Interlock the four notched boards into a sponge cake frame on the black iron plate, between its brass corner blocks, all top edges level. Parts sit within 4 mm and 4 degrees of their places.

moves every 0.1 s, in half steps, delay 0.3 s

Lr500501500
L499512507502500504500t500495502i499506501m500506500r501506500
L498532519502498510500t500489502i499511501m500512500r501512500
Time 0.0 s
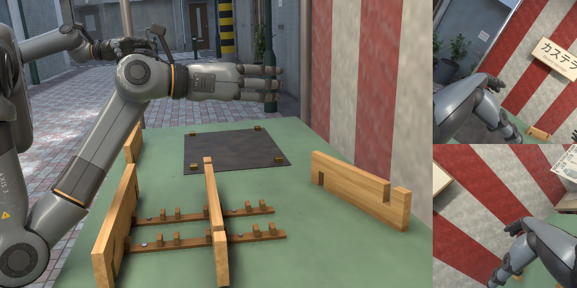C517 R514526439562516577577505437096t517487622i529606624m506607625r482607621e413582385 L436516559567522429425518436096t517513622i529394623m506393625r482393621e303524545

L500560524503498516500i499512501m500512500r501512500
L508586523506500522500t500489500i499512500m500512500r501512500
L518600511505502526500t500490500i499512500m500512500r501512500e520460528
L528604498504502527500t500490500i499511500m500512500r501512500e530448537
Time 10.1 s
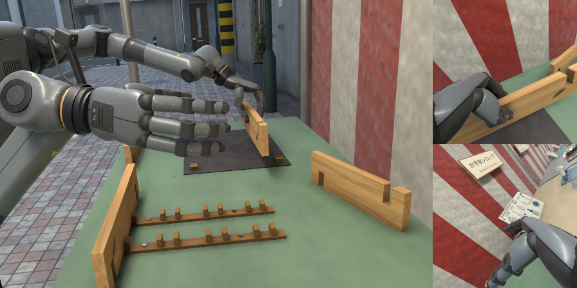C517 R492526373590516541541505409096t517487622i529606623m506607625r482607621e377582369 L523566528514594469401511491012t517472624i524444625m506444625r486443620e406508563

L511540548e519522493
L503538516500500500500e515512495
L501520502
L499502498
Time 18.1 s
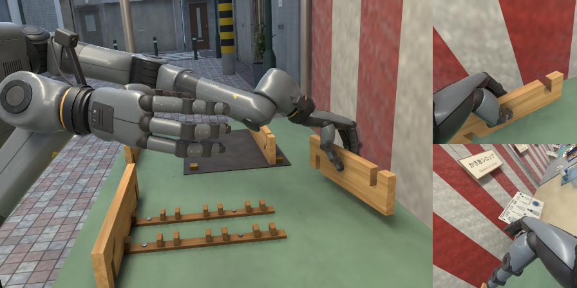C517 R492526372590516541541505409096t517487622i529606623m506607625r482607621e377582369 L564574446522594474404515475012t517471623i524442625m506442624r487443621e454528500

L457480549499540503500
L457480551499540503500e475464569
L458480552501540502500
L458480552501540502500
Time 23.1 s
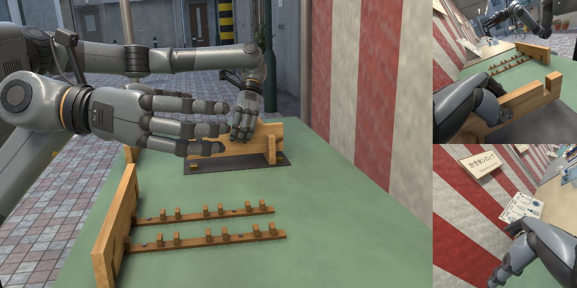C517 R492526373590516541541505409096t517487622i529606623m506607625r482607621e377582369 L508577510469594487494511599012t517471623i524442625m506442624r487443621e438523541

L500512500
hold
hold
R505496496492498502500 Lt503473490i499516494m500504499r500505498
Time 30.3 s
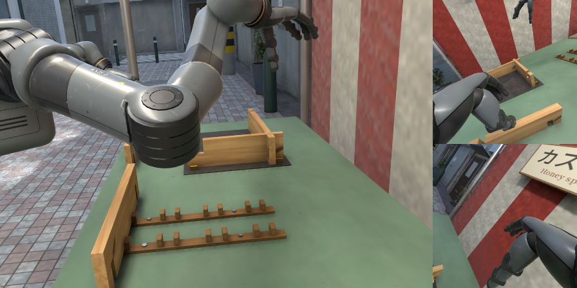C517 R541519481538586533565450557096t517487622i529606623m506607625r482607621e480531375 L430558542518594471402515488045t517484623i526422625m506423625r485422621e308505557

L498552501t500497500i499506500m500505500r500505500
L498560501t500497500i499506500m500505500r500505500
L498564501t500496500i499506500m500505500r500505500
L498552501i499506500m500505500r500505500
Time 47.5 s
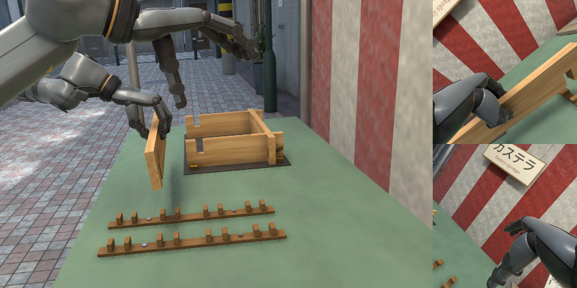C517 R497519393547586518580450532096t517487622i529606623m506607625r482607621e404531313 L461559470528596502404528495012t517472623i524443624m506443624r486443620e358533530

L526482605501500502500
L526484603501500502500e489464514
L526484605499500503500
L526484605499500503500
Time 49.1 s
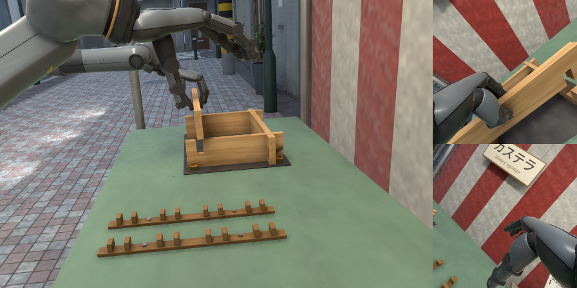C517 R497519393547587518580450532096t517487622i529606623m506607625r482607621e404531313 L481559545522598501402522496012t517472623i524443624m506443625r486443620e357520535

L499504503500502504500
L501514502
L500526500t503465485
L498534501
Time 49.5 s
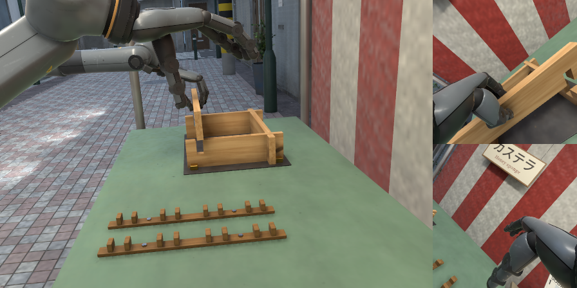C517 R497519393547587518580450532096t517487622i529606623m506607625r482607621e404531313 L481559545521598501402521496012t517472623i524443624m506443625r486443620e357519535

L497536499
L499530498
L499522498
L499512498
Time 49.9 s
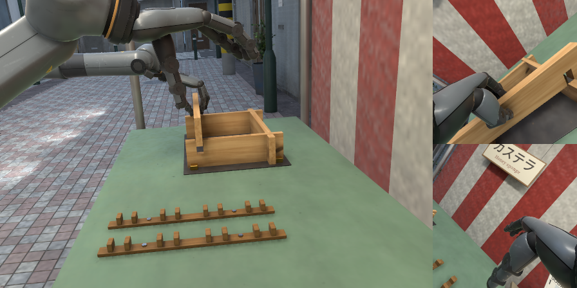C517 R497519393547587518580450532096t517487622i529606623m506607625r482607621e404531313 L481564545520598501402520497012t517472623i524443624m506443625r486442620e358521534

hold
hold
hold
hold
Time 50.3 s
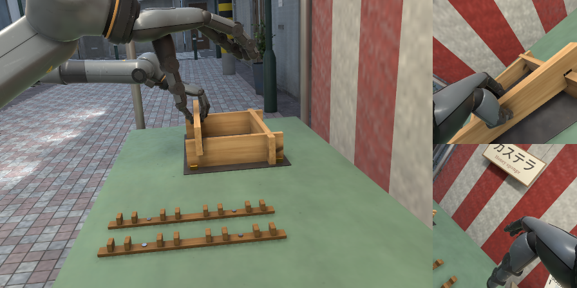C517 R497519393547587518580450532096t517487622i529606623m506607625r482607621e404531313 L480570545520598501402520497012t517472623i524443624m506443625r486442620e358524534

L500500500498498501500
L501504502
L500508500e500496500
L498512501
L498516501
L499520498
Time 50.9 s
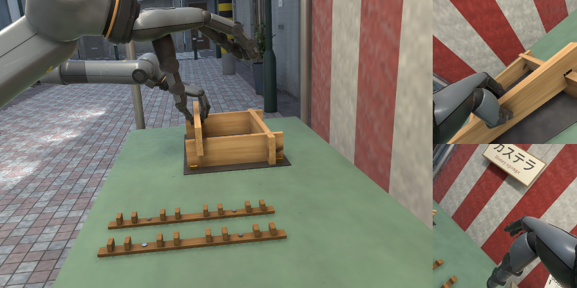C517 R497519393547587518580450532096t517487622i529606623m506607625r482607621e404531313 L481570545520598501402520496012t517472623i524443624m506443625r486442620e358524533

L500514500
hold
hold
hold
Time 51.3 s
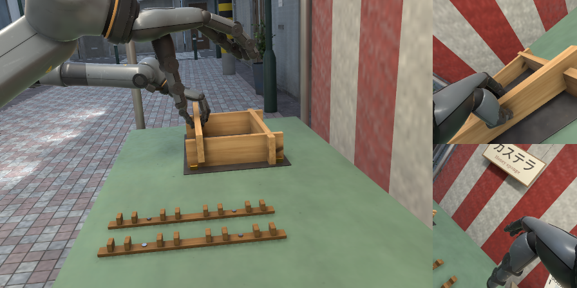C517 R496519393547586518580450532096t517487622i529606623m506607625r482607621e404531313 L481574545520598501402520496012t517472623i524443624m506443625r486443620e358525533

hold
hold
hold
L499496498
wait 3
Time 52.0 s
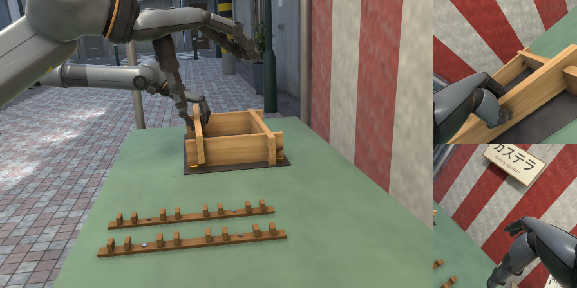C517 R497519393547587518580450532096t517487622i529606623m506607625r482607621e404531313 L481575545520598501402520496012t517471623i524443624m506443625r486442620e359525533

L499502503496500502500
L499508503494500501500
L501512502496500500500
L500514500498500501500
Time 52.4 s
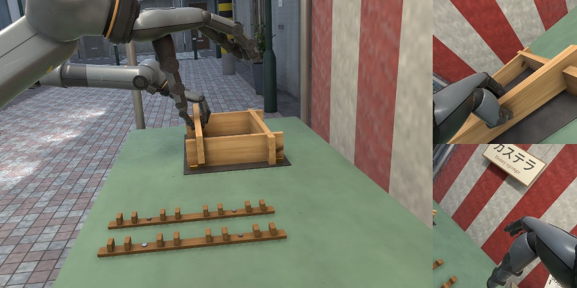C517 R497519393547587518580450532096t517487622i529606623m506607625r482607621e404531313 L481575545520598500402520496012t517471623i524443624m506443625r486442620e358525533

L500510500
L498508501
hold
hold
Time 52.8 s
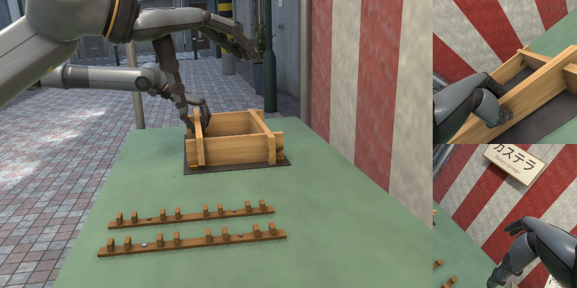C517 R497519393547587518580450532096t517487622i529606623m506607625r482607621e404531313 L481577545519598498402519495012t517471623i524443624m506443625r486442620e359526532

hold
L499504498
L501510497
L499514498
L500512500
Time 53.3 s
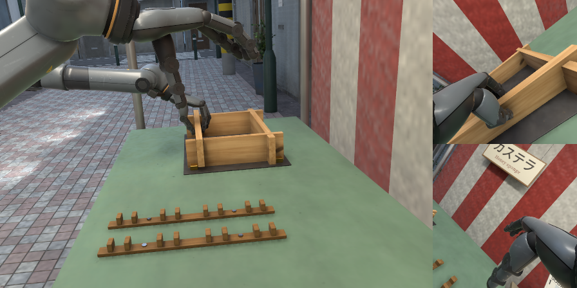C517 R497519393547587518580450532096t517487622i529606623m506607625r482607621e404531313 L481578546519598498402519495012t517471623i524443624m506443625r486442620e359527532

L500508500
hold
hold
Lt503474491i499515493m500507496r500502499
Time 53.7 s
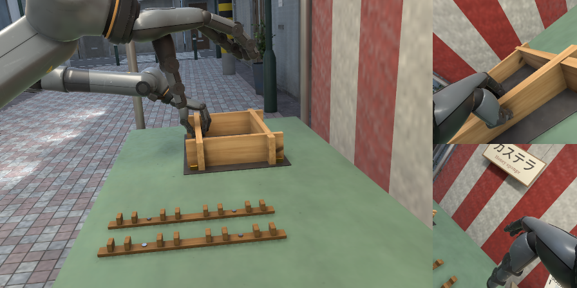C517 R497519393547587518580450532096t517487622i529606623m506607625r482607621e404531313 L481581545519598498402519495012t517471623i524443624m506443625r486442620e360528531

Lt501491498i500505498m500503499r500501500
Lt500501500i500499500m500499500r500499500
Lt500501500i500499500m500499500
L500500500t500501500i500498500m500498500r500498500
L500496500t500501500i500498500m500498500r500497500
L500480500t500504500i501493500m500493500r499493500
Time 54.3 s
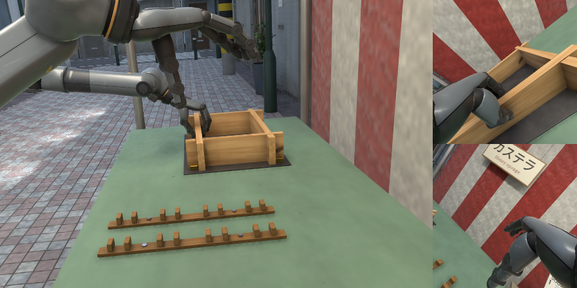C517 R496519393547586518580450532096t517487622i529606623m506607625r482607621e404531313 L481581545519598498402519495014t517473623i524442624m506442625r486442621e360528531

L500458500t500509500i501488500m500487500r499490500
L497434499t500512500i501484500m500486500r499486501
L495416498t500515500i502483500m500485500r498483501
L483410492t500516500i502483500m500483500r499486501e477458522
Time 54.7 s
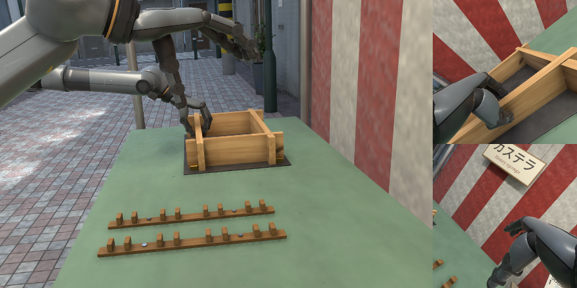C517 R497519393547587518580450532096t517487622i529606623m506607625r482607621e404531313 L481579545519598498402519495023t517476623i525436624m506437625r486436620e360527532

L469416486t500511500i501487500m500485500r499486500
L453430480t500505500
L445448477
L453468480
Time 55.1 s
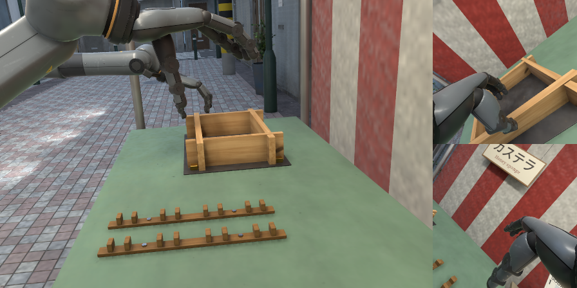C517 R497519393547587518580450532096t517487622i529606623m506607625r482607621e404531313 L478561544519598498402519495062t517494624i527415625m506416625r484418622e357521535

L469480486
L485492492
hold
hold
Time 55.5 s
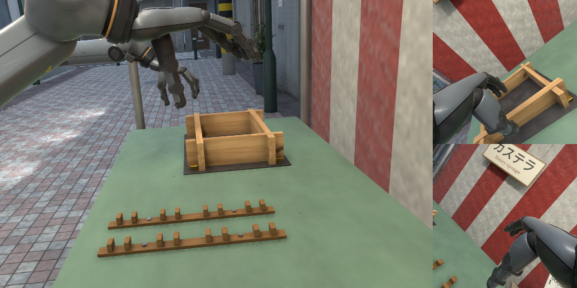C517 R496519393547586518580450532096t517487622i529606623m506607625r482607621e404531313 L468551540519598498402519495070t517497624i527410625m506410625r484411621e346515541

hold
hold
hold
hold
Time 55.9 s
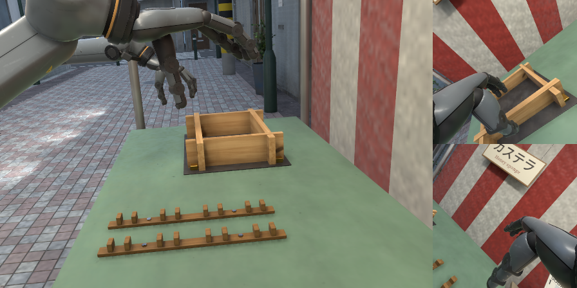C517 R497519393547587518580450532096t517487622i529606623m506607625r482607621e404531313 L467550539519598498402519495070t517497624i527410625m506410625r484411621e344514541

hold
hold
hold
hold
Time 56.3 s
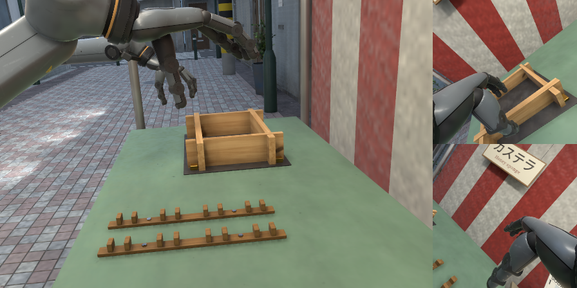C517 R497519393547586518580450532096t517487622i529606623m506607625r482607621e404531313 L467550539519598498402519495070t517497624i527410625m506410625r484411621e344514541

hold
hold
hold
hold
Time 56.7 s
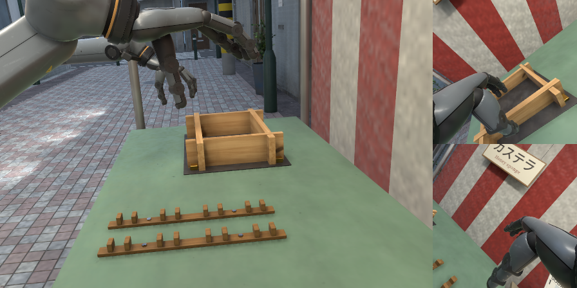C517 R497519393547586518580450532096t517487622i529606623m506607625r482607621e404531313 L467550539519598498402519495070t517497624i527410625m506410625r484411621e344514541

done
